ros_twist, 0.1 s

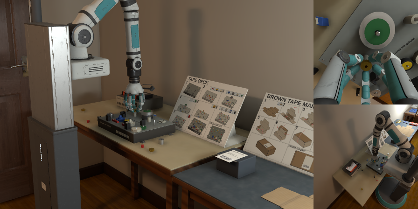R 391 13 893, 0 0 -100, -98 18 0, 30, tips 0 -23 147, 22 -7 147, 14 19 147, -14 18 147, -22 -7 147. Base. Camera -816 -1682 1484, 60 75 -26, 78 -63 0

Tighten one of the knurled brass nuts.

twist: {linear: {x: 0.000, y: 0.000, z: 0.000}, angular: {x: 0.00, y: 0.00, z: 0.00}}
gripper: {position: 0.030}
thumb: {thumb_x: 0.000, thumb_y: 0.000, thumb_z: 0.000}
index: {index_x: 0.000, index_y: 0.000, index_z: 0.000}
middle: {middle_x: 0.000, middle_y: 0.000, middle_z: 0.000}
ring: {ring_x: 0.000, ring_y: 0.000, ring_z: 0.000}
little: {little_x: 0.000, little_y: 0.000, little_z: 0.000}
cmd_vel: {linear: {x: 0.000, y: 0.000}, angular: {z: 0.00}}
